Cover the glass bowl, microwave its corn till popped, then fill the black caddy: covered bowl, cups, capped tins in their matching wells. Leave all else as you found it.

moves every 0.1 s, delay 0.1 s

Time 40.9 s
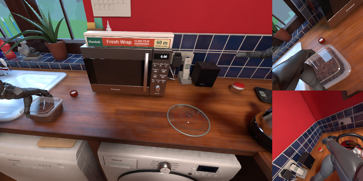C537 R603536344492542590600500509096t515464606i521630607m504630608r487631604l470623586e635554257 L378608357500600500486500401096t515522618i521383618m504386621r488385617l472394601e368564256 E500534

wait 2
Lt500495502i500505502m500501500r500503501
Lt500501500i500501500r500501500
Lt499502500i500500499m500499500r500499499l500499499
Lt499502499i500499499m500499499r500498499l500498498
Lt504502498i500498498m500498498r500498499l500497498
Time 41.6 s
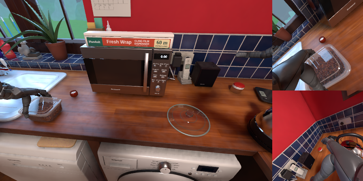C537 R603536344492542590600500509096t515464606i521630607m504630608r487631604l470623586e635554257 L377608357500600500486500401096t516524617i521382616m504384620r487384616l472394601e368564256 E500534

Lt504503498i500497499m500497498r500497498l500496498
Lt500508494i500492494m500490493r500492493l500490492
Lt496510491i500492493m500489491r500492493l498486486
Lt496507493r500491493l498487487
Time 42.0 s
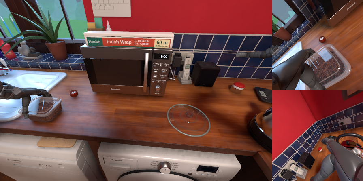C537 R603536344492542590600500509096t515464606i521630607m504630608r487631604l470623586e635554257 L377609357500600499486499401096t518530613i521376613m504378616r487378612l472387596e369564256 E500534

hold
hold
hold
hold
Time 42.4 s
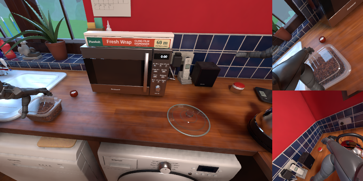C537 R603536344492542590600500509096t515464606i521630607m504630608r487631604l470623586e635554257 L377608357500600499486499401096t515535608i521372608m504372610r487371606l470378587e369564256 E500534

hold
hold
hold
L501495500
L501488500
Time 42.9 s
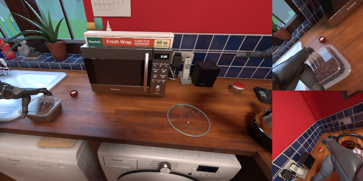C537 R603536344492542590600500509096t515464606i521630607m504630608r487631604l470623586e635554257 L377608357500600499486499401096t515535608i521372608m504372610r487371606l470378587e369564256 E500534

L500480500
L500474499
L501474499
L501480500
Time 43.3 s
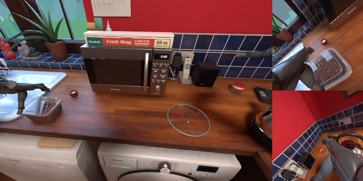C537 R603536344492542590600500509096t515464606i521630607m504630608r487631604l470623586e635554257 L378598357500600500486500401096t515535608i521372608m504372610r487371606l470378587e369562257 E500534

L500487500
hold
hold
hold
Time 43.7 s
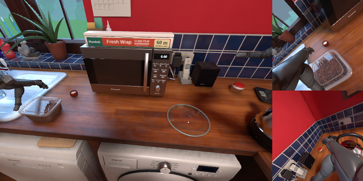C537 R603536344492542590600500509096t515464606i521630607m504630608r487631604l470623586e635554257 L377596357500600499486499401096t515535608i521372608m504372610r487371606l470378587e369562257 E500534

hold
L501499500
L502499500
L502500500
hold
L501499500
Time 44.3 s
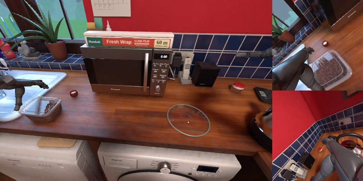C537 R603536344492542590600500509096t515464606i521630607m504630608r487631604l470623586e635554257 L378596357500600499486499401096t515535608i521372608m504372610r487371606l470378587e369562257 E500534

Le500496500
hold
hold
R492506502501499500500t500502503i500497503m500497503r500497503l501497504 L511498499501498497500t500497503i500502502m500502502r500503503l501503504
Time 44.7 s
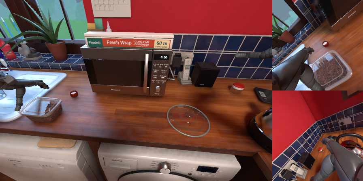C537 R602537344492542590600500509096t515464606i521630607m504630608r487631604l470623586e635554257 L378597357500600500486500401096t515535608i521372608m504372610r487371606l470378587e369561257 E500534

R482513506502498500500t500508507i500491507m500491507r500492507l502492509 L524496498503495493500t500491508i500508507m500507507r500509507l502508508
R471521509503496500500t500511509i500487510m500487510r500489510l502488511 L538494498504492489500t500488509i500511509m500511509r500512509l502511511
R465526511503496501500t500511508i500487509m500487509r500488509l501488510 L546492498505490487500t500489507i500512509m500512509r500513509l501511509
R460529513503495501500t500508505i500488508m500488508r500488508l500489508 L552491498506489485500i500513508m500513508r500512508l500511508
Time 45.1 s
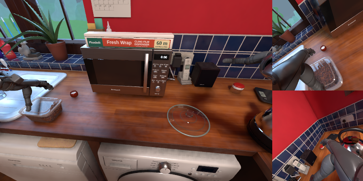C537 R592544348488539591599500513096t515474615i521618617m504619618r487620614l472611597e633556263 L392594357513599505497506400096t515524616i521382617m504382618r487383615l472389598e368562255 E500534

R458529513504495501500t500505503i500489507m500488507r500487508l500490507 L553491497506489485500t500496502i500513507m500512507r500512506l500510507
R459529513504495501500t500504502i500490506m500488505r500488506l500491506e483510530 L553492497506489484500t500497502i500512506m500512505r500512504l500510505
R459530513503495501500t500504502i500489504m500488503r500488503l500493504e482510530 L553491497506489484500t500496503i500510504m500512502r500512502l500510505e500500501
R459529513504495501500t500506503i500488502m500489501r500488501l500493503e480514530 L553492497505489484500t500493504i500509502m500511500r500511501l500507503
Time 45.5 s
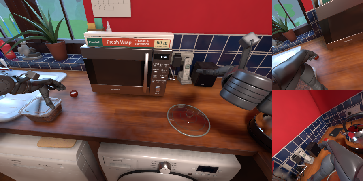C537 R574556353481534592598500520096t515481619i521605624m504604625r487605622l472600605e627560275 L415590356532593518515514402096t515519620i521397625m504397625r487398622l472403606e368562254 E500534

R459529512504496501500t500508504i500490501m500489500r500488500l501491504e478515530 L553491497505489484500t500492504i500509501m500512500r500512500l500501501
R460529512504496501500t500507504i500490500m500488500r500488500l500499501e477517528 L555493496505489484500t500488503i500512500m500512500r500511500l500503501
R464525511503496500500t500510503i500494500m500489500r500490500l500498501e476525524 L554492496506489485500t500488502i500511500m500512500r500511500l500506501
R473519508502496500500t500510502i500494500m500495500r500495500l500496501e480529516 L553492497506489485500t500490501i500511500m500512500r500512500l500512501
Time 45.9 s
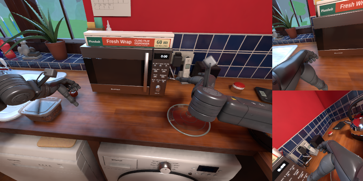C537 R557568358475529593597500526087t515489623i521592625m504590625r488590622l472595607e617568287 L438587355547582531533516407080t515506624i521411626m504412625r487412622l473411609e370563259 E500534

R482513505t500509501i500495500m500497500r500497500l500495502e485525510 L555492497506488484500t500490500i500511500m500506500r500505500l500503500
R493506502t500509500l500497501e493514504 L555492496506488484500t500488500i500504500m500505500r500505500l499499499
R498501500t500509500i500499500m500500501 L556492496506489484500t500488500i500504500m500504500r500503500l499501499
Rt500511501i500493500m500496500 L554492497506489484500t500488500i500502500m500503500
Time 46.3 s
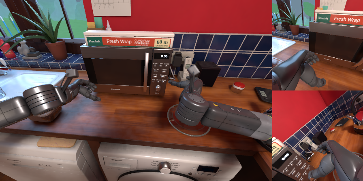C537 R552572360473528592596500528070t515502624i521587625m504587625r488587622l472589609e613575289 L461583354558567546551515415058t515493624i521419626m504420625r488420622l472415609e378568274 E500534

Rt500502500i500499500m500499500 L555493496505489484500t501491500i500508499m500503500l500504500
Rt500503500i500498500 L555493496506489484500t500499500i500502500m500501500e546522545
Ri500503500 L554493497506489485500t500497500i500502500e553520543
Rm500501500 L552493497505489486500t500499500i500497500m500499500e557519539
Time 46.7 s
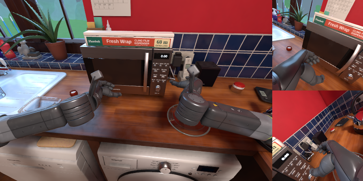C537 R552571360473528592596500528064t515507625i521585625m504586625r488587622l472589609e613574289 L484580354562549561566508426049t515486624i521423625m504422625r488421622l472419609e396578292 E500534

L548494496505490487500e558519531
L539495496504492489500e548514522
R500499498501500500500 L526496497503495492500e533508513
R499499498 L512497498502497496500
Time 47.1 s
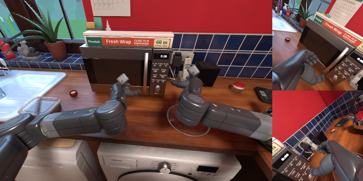C537 R552572360473528592596500528064t515507625i521586625m504586625r488587622l472589609e612575289 L500578353561536570575500434048t515485624i521422625m504421625r488421622l472419609e415583302 E500534

hold
L499499499500500500500
hold
L499499500
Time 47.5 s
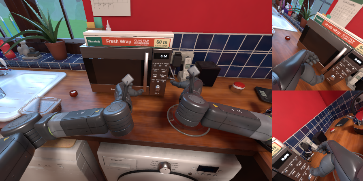C537 R552571360473527592596500528064t515507625i521586625m504586625r488587622l472589609e612575289 L501578353561535571576500435048t515485624i521421625m504421625r488421622l472419609e417584303 E500534

hold
L500499506
L501498517
L504498529e504495503
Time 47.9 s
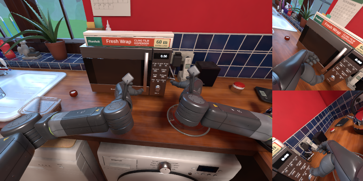C537 R552571360473527592596500528064t515507625i521586625m504586625r488587622l472589609e612575289 L502577358561535571576500435048t515485624i521421625m504421625r488421622l472419609e418584303 E500534

L508498537e509493505
L512498539e515493507
L516498537e520495508
L518498534e523495509
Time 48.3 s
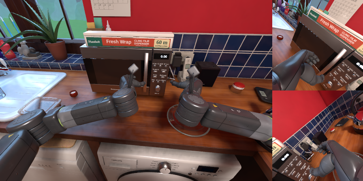C537 R552572360473527592596500528064t515507625i521586625m504586625r488587622l472589609e612575289 L506578373561535571576500435048t515485624i521421625m504421625r488421622l472419609e423581306 E500534

L519498531e525495508
R499498499 L519499523e524496506
L520498511e523497505
L519499502e520498504
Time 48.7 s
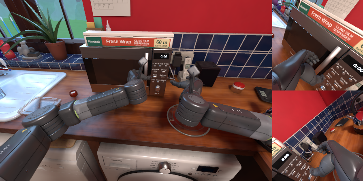C537 R552572360473527592596500528064t515507625i521586625m504586625r488587622l472589609e612575289 L515577383561535571576500435048t515485624i521421625m504421625r488421622l472419609e433580308 E500534

L518499499
L513498498
hold
L499499496
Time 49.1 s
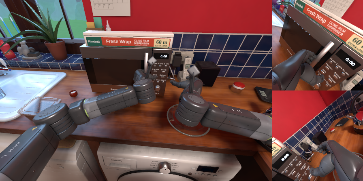C537 R552571360473527592596500528064t515507625i521586625m504586625r488587622l472589609e612575289 L520577383561535571576500435048t515485624i521421625m504421625r488421622l472419609e438579309 E500534

L496499490500501500500
L495499485500503500500
L494499481500503500500i500501500
L491498473500504500500r499506499e483502497
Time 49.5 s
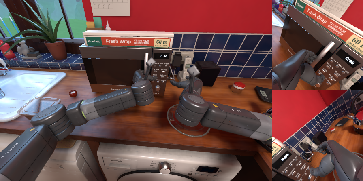C537 R551572359473528592596500528064t515507625i521586625m504586625r488587622l472589609e612575288 L519578379563535570574500433051t515485624i521418625m505419626r488415622l472419609e434580307 E500534

L489497463500505500500i499505500m499503499r500508499e477502495
R495498496500498500500 L484497454500506500500i499508500m499507498r500508499e471504492
R487499496501496500500e494511502 L480498456500506500500i500502500m500502500r500504499e469505490
R476502498501493500500e487521506 L476500459499507500500r500499500e464505488
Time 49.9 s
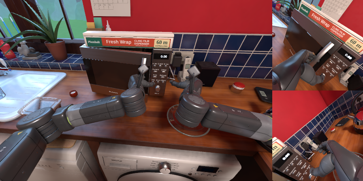C537 R548572359470527591595500532064t515507625i521586625m504586625r488587622l472589609e611576290 L512577362569535563567501426047t515485624i521423625m504422625r487423621l472419609e423582306 E500534

R467503498501491501500e481527508 L473500460499508500500i500499500e460504484
R463501497501490501500e478528507 L470500459500509500500i500499500e457502480
R463500494502490501500e477529505 L469499460500508500500r500499500e456500477
R469500494502491500500e481523504 L473498466500507500500e462499478
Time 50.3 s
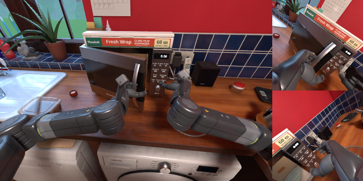C537 R535573358458525587590500543064t515507625i521586625m504586625r488587622l472589609e603587292 L502577346575535556559500420048t515484624i521422625m504422625r487422621l472419609e407583298 E500534

R478499495501493500500 L480498476500505500500e472497483
R488499498501496501500 L489499486500503500500
L496499494
hold
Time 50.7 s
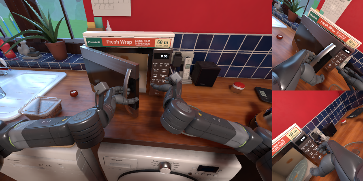C537 R528572357452524585587500549064t515507625i521586625m504586625r488587622l472589609e600591293 L497577340578535552555500417048t515484624i521422625m504422625r487421621l472419609e399582293 E500534

R500499499
hold
hold
hold
L500499498
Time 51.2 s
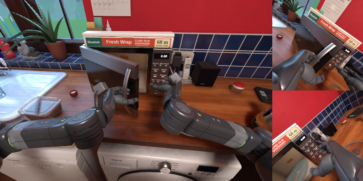C537 R528572357452524585587500549064t515507625i521586625m504586625r488587622l472589609e600591293 L497577340578535552555500417048t515484624i521422625m504422625r487421621l472419609e399582293 E500534

hold
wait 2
R496499504500498500500t500494500i500506500m500506500r500505500l500505498 L491498503
R491499509500496499500t500489500i500511500m500511500r500511500l500509496 L483496507
R488499512500496499500t500484499i500512501m500516500r500512500l500512495 L482486506
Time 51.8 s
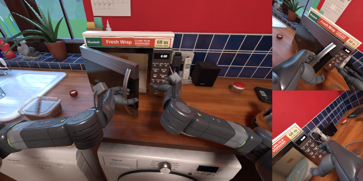C537 R527573358451524584586500551070t515505625i521590625m504589625r488589622l472591608e599590294 L494577341578535552555500417048t515484624i521422625m504422625r487421621l472419609e395581290 E500534

R488499512500496500500t500483497i500516498m500517499r500515499l500514493 L487474501
R489499512500495501500t500482494i500517494m500518495r500518495l500514492 L492459497e494473503
R490499512500495500500t500484493i500515492m500515493r500516494l500515489 L495451495e498467506
R490499511500496500500t500487493i500514492m500513493r500511494 L497446495e502466508
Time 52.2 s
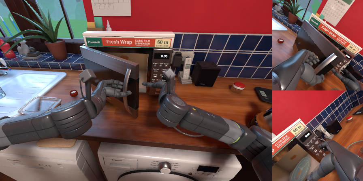C537 R522573364445524580582500557096t515481620i521611622m504613621r487612618l472610598e597590295 L489562341578535552555500417048t515484624i521422625m504422625r487421621l472419609e392572291 E500534

R489499511500496500500t498493495i500512492m500508495r500509495l499507494 L498445496e505467509
R487499510500495500500i500505496 L498445497e506467508
R485499508500495500500t500499499m500501499 L495445497e504468504
R480499502500494500500r500501499 L485451495500499500500e496473496
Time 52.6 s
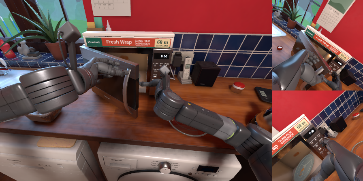C537 R517573369440524577579500561096t514475615i521621615m504621617r487621613l472616593e594590297 L488542340578535552555500417048t515484624i521422625m504422625r487421621l472419609e394558293 E500534

R474499495501494500500l500501499 L473456493500497500500
R463500486500493500500e481502509 L461466491500496500500
R454500479500492500500e474501511 L454472490501496500500
R449499476500491500500t500498499e468502511 L453478490501495500500
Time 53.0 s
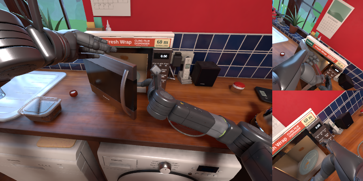C537 R504573366433524570573500569096t515475615i521620615m504621617r487621613l472616593e586590301 L475526338576535555559500419048t515484624i521422625m504422625r487421621l472419609e386551285 E500534

R448499475500492500500e464504511 L457482491500496500500
R449499476500494500500e460502510 L468486493500497500500
R450500477500495500500e457501509 L479490496500498500500
R449499480500495500500e455499507 L491494497
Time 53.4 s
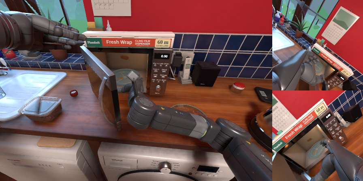C537 R482573356427524563565500576096t515473615i521620615m504621617r487621613l472616593e571591305 L459519335573535559563500422048t515484624i521422625m504422625r487421621l472419609e379551276 E500534

R447500482500495500500e454499505 L499498498500499500500
R446498486500495501500e454495503 L502499499
R445499488500494500500e456487503
R445498492500495500500e459472506
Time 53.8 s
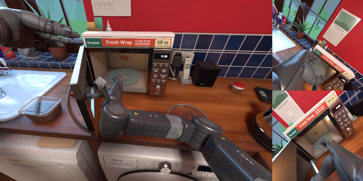C537 R459573349422524558560500580096t515473615i521620615m504621617r487621613l472616593e552589307 L458518335572535560564500423048t515484624i521422625m504422625r487421621l472419609e379551276 E500534

R446499494500495500500e461462506
R452499498500496500500e464466503
R460498500500496500500e468480497
R467498502500496500500e473491494
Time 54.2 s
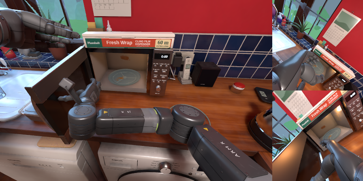C537 R435573347418524552554500584096t515473615i521620615m504621617r487621613l472616593e537576308 L458519335572535560564500423048t515484624i521422625m504422625r487421621l472419609e380551276 E500534

R471498502500496500500e476495493
R477500503500497500500e479497494
R481499502500498500500e482497494
R489498501
